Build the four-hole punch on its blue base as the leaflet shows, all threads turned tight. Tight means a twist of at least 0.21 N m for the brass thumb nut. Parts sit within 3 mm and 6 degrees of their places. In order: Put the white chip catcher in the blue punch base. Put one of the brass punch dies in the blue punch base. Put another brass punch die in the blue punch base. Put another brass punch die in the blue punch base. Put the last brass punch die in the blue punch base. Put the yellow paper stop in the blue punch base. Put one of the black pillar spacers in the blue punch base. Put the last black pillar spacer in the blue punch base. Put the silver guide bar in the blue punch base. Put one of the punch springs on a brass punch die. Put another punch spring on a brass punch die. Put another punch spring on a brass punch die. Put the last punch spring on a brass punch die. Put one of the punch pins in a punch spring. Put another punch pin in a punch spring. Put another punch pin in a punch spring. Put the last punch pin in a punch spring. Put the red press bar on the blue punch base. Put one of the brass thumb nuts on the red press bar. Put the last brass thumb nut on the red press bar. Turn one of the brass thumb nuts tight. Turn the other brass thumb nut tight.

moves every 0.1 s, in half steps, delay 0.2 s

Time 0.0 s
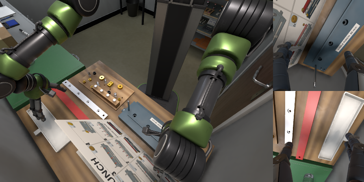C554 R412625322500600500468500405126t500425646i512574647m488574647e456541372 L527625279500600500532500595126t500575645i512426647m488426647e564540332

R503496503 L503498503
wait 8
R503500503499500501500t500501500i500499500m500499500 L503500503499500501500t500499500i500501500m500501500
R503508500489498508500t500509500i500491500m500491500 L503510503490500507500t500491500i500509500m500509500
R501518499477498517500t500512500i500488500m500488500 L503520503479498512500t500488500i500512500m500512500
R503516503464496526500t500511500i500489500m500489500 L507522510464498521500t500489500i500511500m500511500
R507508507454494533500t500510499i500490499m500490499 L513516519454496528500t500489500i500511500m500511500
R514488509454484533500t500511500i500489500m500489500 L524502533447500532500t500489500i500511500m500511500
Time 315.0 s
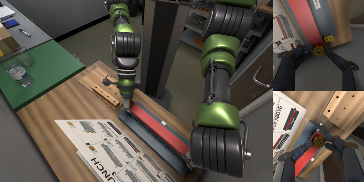C554 R494619322500600502503498600029t500477645i512523647m488523647e479567424 L552619270498600499594502535029t500524645i512478646m488477647e565550345

R500500503500502500500t500504501i500494500m500494500 L501498501500504500500t500495500i500504501m500506500
R499500504500506500500 L501498501500506500500
R499498504500510500500t500505500 L501498501500510500500t500498500i500504500
R500498503500516500500t500502499i500498499m500498499 L500498503500518500500t500501500i500506500m500506500
R499500501500530500500t500505497i500497498m500496498 L499500501499534501500i500506500m500501500
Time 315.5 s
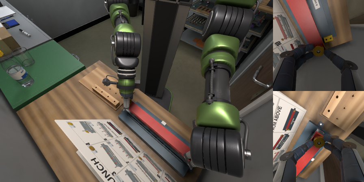C554 R494619322500600502505498600024t500479646i512519647m488520647e479567424 L553619270498600500594502534023t500522646i512480647m488481647e565550345

R499500501500550500500t500509497i500495498m500494498 L499500501500556500500t500496499i500502499m500502499
R500498503500580500500 L500500503500590500500t500491497i500503498m500503498
R500498503500608500500t500506498i500496499 L500500503500618500500t500488497i500505498m500505498
R500498503500626500500 L500498503499638501500t500489497i500506498m500505498
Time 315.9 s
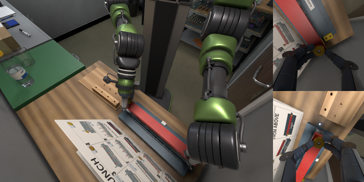C554 R493619323501600503524497597022t500480645i512518646m488520647e479567423 L552619270497600500599503513023t500523646i512482647m488483647e565552348

R500498503499634501500t500507498 L499498501497646500500
R499498501500636503500t500508498i500496499m500493498 L499498501497650500500
R500496500500634503500t500509497i500495498 L499498501497648500500t500491497
R499496501500624503500m500492497 L499496501497636500500
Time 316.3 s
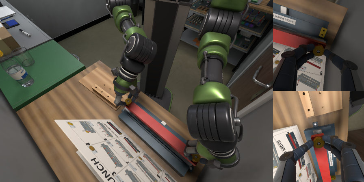C554 R493619323503600502580496560022t500480645i512518646m488519647e481566417 L552619270497600503581504441021t500521645i512482647m488483646e568558358

R499496501500606503500 L500496500497618500500
R499496501500572503500 L500496500494580500500
R499496501501540501500
hold
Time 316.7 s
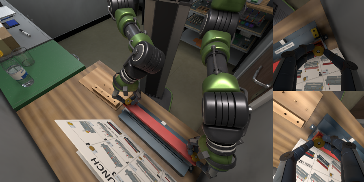C554 R493619323503600500600497504021t500480645i512518646m488520647e485564407 L552619270500600504527504404021t500521645i512482647m488483646e573562367

hold
hold
hold
R500498500499498499500t500504499i500497499m500495499 L500498500500498500500t500496499i500504499m500504499
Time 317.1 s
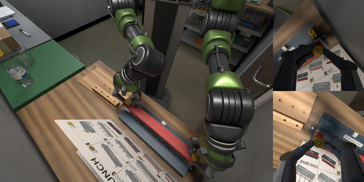C554 R493619323502600500599498487021t500481645i512518646m488520647e485563404 L552619269500600502508502400021t500520645i512481647m488482646e574563369

R500498500499492499500t500500501i500499500m500499500 L499498501501492501500t500501500i500501500m500501500
R500496500500478500500t500498500i500502500m500502500 L499496501501476501500t500502500i500499500m500499500
R500498500500460500500t500497500i500503500m500503500 L501498501500456500500t500503500i500497500m500497500
R500498500501432499500 L501498501500426500500t500503500
R499500501501410499500 L500498503500402500500t500501500
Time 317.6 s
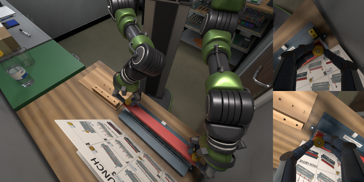C554 R493619323502600499600498491024t500479646i512520647m488521647e485563405 L552619269500600503512503401023t500521645i512481647m488481647e574563369

R499498501500396500500 L500498503500384500500i500498500m500498500
R499498504499390501500i500501500 L500498503499378499500
R500498503497388500500t500499500 L500496503499376499500t500501500
R500498503497388500500i500501500 L500496500500376497500
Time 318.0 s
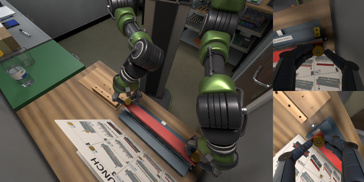C554 R493619323503600502594497534028t500477645i512522646m488523647e484564411 L552619270498600503557504418028t500523645i512478647m488479647e572561365

R500498500499388499500 L500496500500374497500
R500498500497390500500 L501496501500376497500
R500498500497398500500 L501496501500386497500
R500498500497412500500 L503496503501402499500
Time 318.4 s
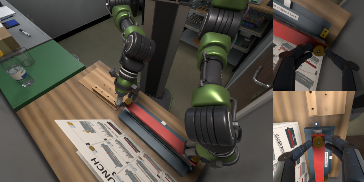C554 R494619323502600503556496583029t500476645i512523647m488523647e481566419 L552619270497600501596503474030t500524645i512477647m488478647e567556355

R499498501497440500500 L501496504500434500500
hold
hold
L501498501
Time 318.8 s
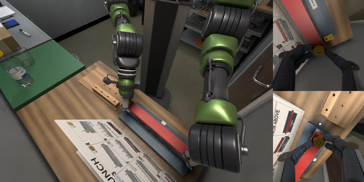C554 R494619323501600503512497599029t500476645i512523647m488523647e479567424 L552619270497600499597503526030t500525645i512477647m488478647e565551346

hold
hold
R500500503500502500500t500504500i500495500m500494499 L499498501500502500500t500496500i500506499m500506499
R500500503500506500500 L499498501500506500500
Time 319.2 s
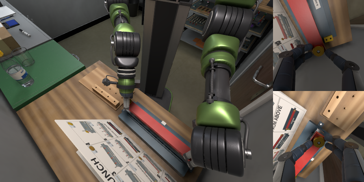C554 R493619322500600502503498600029t500476645i512523647m488523647e479567424 L552619270497600499594503535030t500525645i512477647m488478647e565551345

R500500503500510500500t500504500i500495500m500494500 L500498503500510500500t500496501i500506500m500505500
R500498503500516500500i500495500m500499500 L500498503500518500500t500501500i500505500m500504500
R500498503500530500500t500499500i500498500m500501500 L500500503500534500500t500498499i500501500m500501500
R499498501500550500500t500503499i500498499m500497499 L499500501500556500500t500495498i500503499m500503499
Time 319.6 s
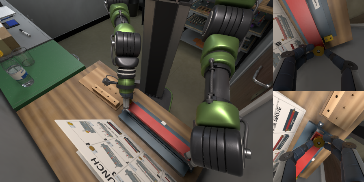C554 R493619323501600502506498600023t500479645i512518647m488519647e479567424 L552619270497600499595503532024t500522646i512481647m488482647e565551346

R500500503501580501500t500507498i500497498m500494498 L499500501500590500500t500491497i500505498m500504498
R501500501500606500500t500506498i500498499m500496499 L500500503500618500500t500493498i500505498m500503499
R501498501499622501500t500506498i500498499m500496499 L501498501500638500500t500493498i500505498
R500498503499630501500t500507498i500497499m500496499 L500498500499646499500t500492498i500506498m500503499
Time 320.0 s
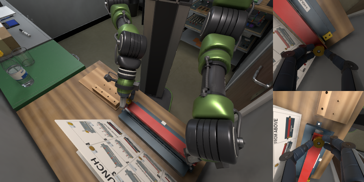C554 R493619323501600503537497593022t500479645i512517646m488519647e479566423 L552619270497600501600503497022t500522645i512482647m488484646e566553350

R499498501499634501500t500508498i500496499m500495499 L500498500497650500500m500504499
R500498500500632503500t500509497m500494498 L500498500497648500500
R500496500500622503500i500495499 L500496500497636500500i500507498
R500496500501606501500m500493498 L500496500496616499500
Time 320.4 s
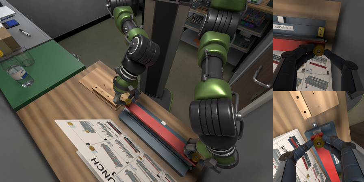C554 R493619323503600501589497546021t500480645i512517646m488519647e482565415 L552619270497600504567504426021t500521645i512482647m488484646e570559361

R499496501501572501500 L500496500494580500500
hold
R499498501500516500500
hold
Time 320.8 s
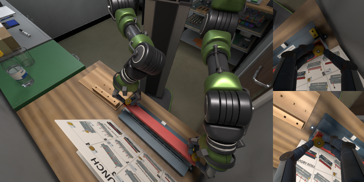C554 R493619323502600500600498494021t500480645i512518647m488519647e485563406 L552619270500600503512503401021t500520645i512481647m488483646e574562368

R500498500
L500498500i500509497m500505498
hold
Rt500504499i500497499m500496499 Lt500497499i500505498m500503499
R500498500500496500500t500501500i500499500m500500501 L500498500501496499500t500501500i500500501m500500501
R500498500500486500500t500498500i500502500m500502500 L500498500501484499500t500502500i500499500m500499500
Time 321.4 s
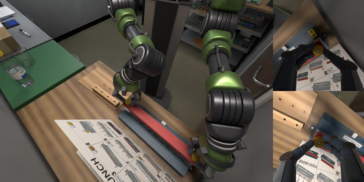C554 R493619323502600500599498489021t500480645i512518647m488519647e485563404 L552619269499600502508502400021t500520645i512481647m488483646e575563369

R500498500500470500500t500497500i500503500m500503500 L501498501501466499500t500503500i500498500m500497500
R500500500500448500500 L501500501500440500500t500503500i500498499
R499500501500422500500 L500498503500414500500t500502500
R500500503500404500500t500501500 L500498503500392500500t500499500
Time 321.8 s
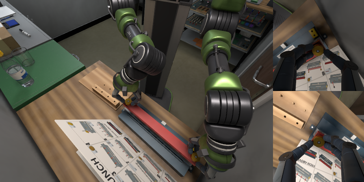C554 R493619323502600500600498499025t500478645i512520647m488521647e485563405 L552619269500600503519503402026t500522645i512478648m488480647e574562368

R500498503500394500500t500499500i500502500m500501500 L501496504499380499500t500499500i500498500m500498500
R500498503500390500500 L501496501499376499500t500500501i500499500
R499498501499390499500 L501498501499376499500m500498500
R499498501497390500500 L501498501500376497500t500501500
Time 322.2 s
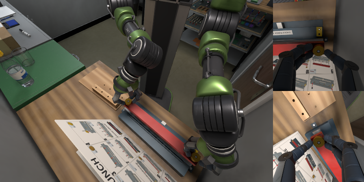C554 R494619323502600502587497549028t500477645i512522647m488523647e483565412 L552619270497600503570504429028t500523645i512477647m488479647e571560363

R499498501497390500500 L500498503500376497500
R500498500497394500500 L500496503500380497500
R499498501497404500500 L503496503501392499500
R500498500497426500500 L503496503501418499500t500499500
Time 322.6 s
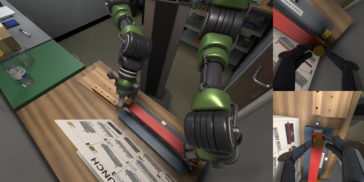C554 R494619323501600503542496591029t500476645i512523647m488523647e480566420 L552619270497600500599503491030t500524645i512477647m488477647e567555354

R499498501497456500500 L503496503501450499500
hold
hold
hold
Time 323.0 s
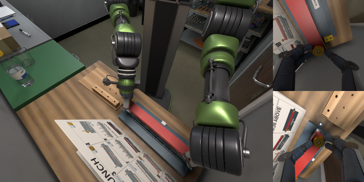C554 R494619322500600503506497600029t500476645i512523647m488523647e479567424 L552619270497600499595503532029t500524645i512477647m488477647e565551346

Lt500501500
Rt500503501i500495500m500494500 Lt500496500i500505500m500505500
R501498501500502500500t500504501i500494500 L500500503500504500500t500495500i500506500
R501498501500506500500m500494499 L500500503500506500500m500506500
R501498501500510500500t500501500i500494500m500498499 L500500503499510501500t500501500i500506500m500506500
